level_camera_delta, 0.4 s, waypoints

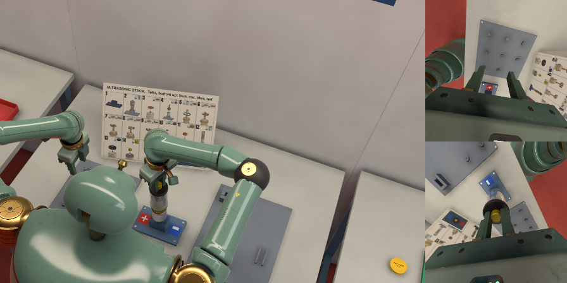R -71 1373 869, 0 100 0, -68 0 -74, 20. L -340 1418 960, 0 100 0, 35 0 94, 50. Base. Camera 1641, 6 79 60, 100 -7 0

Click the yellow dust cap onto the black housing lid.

R500499499501500500517 L500500500 B500500500
